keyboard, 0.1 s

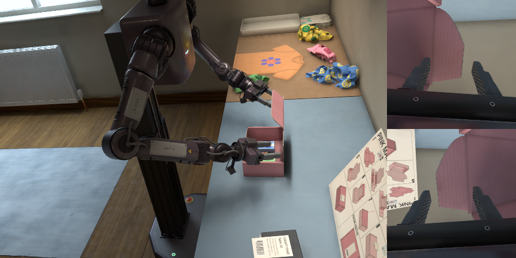R 156 843 1044, 91 31 29, -30 0 95, 64. L 227 843 1381, 72 32 -61, 65 0 76, 64. Base. Camera 1022, -9 56 82, 99 16 0

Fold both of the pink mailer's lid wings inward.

R> d11 f2 w3 j1 L> d6 f2 s8 j1
